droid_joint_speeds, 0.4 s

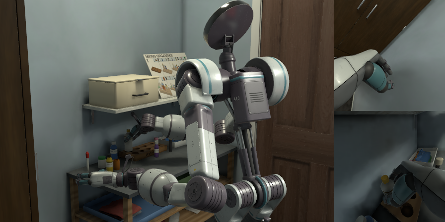R joints 64 6 -67 90 -9 -83 130, 785 198 118, 54 48 -70, 68 -74 2, 41, tips 22 27 153, 30 88 154, 6 88 155. L joints -27 15 22 126 -62 -52 172, 333 614 98, 91 38 -18, 37 -93 -9, 22, tips 21 -37 154, 30 -80 155, 6 -79 155. Torso joints 511. Base. Camera -1296 1068 718, 86 -47 -19, -48 -88 0

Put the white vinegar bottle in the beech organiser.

[-0.01, 0.00, 0.00, -0.01, -0.01, 0.01, 0.00, 0.79, 0.000, 0.000, 0.000, 0.000, 0.000, 0.000, 0.000, 0.000, 0.000, 0.00, 0.00, 0.00, 0.00, 0.00, 0.00, 0.00, 0.81, 0.000, 0.000, 0.000, 0.000, 0.000, 0.000, 0.000, 0.000, 0.000, 0.000, 0.000, 0.000, 0.000]
